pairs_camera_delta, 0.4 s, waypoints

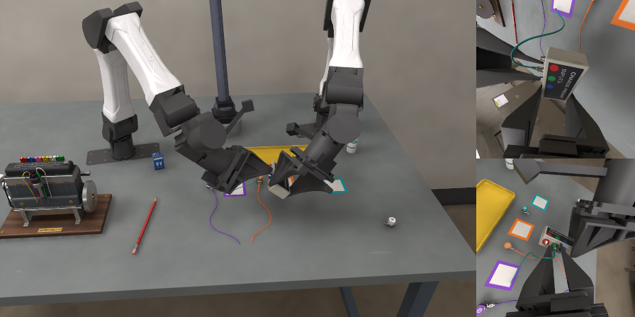R 60 21 879, 77 51 37, 40 5 -91, 17. L 91 61 861, -59 80 14, 78 50 38, 43. Camera 656, -1 -80 -59

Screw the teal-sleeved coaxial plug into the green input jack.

R: position x=-1 y=-2 z=+2 rotation rx=-16.6 ry=-11.4 rz=-8.1 | L: position x=+0 y=+0 z=+0 rotation rx=+0.0 ry=+0.0 rz=+0.1 grip=-10
